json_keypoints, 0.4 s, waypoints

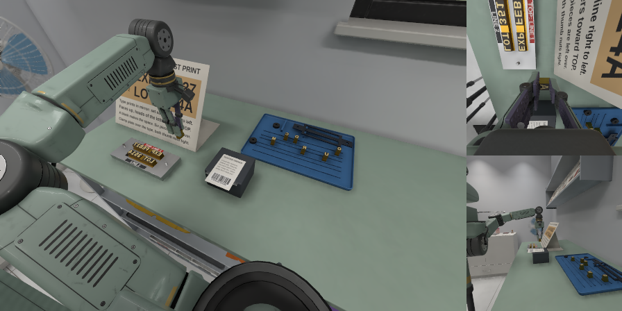R 607 360 954, 0 0 -100, 99 -10 0, 17. Base. Head 21 46. Camera 231 28 1319, 64 24 -73, 35 -94 0
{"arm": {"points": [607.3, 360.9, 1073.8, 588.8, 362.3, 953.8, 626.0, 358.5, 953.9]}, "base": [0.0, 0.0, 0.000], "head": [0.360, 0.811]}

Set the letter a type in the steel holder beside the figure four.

{"arm": {"points": [546.3, 510.0, 1038.2, 530.7, 511.8, 918.1, 562.3, 508.6, 918.2]}, "base": [0.0, 0.1, 0.000]}
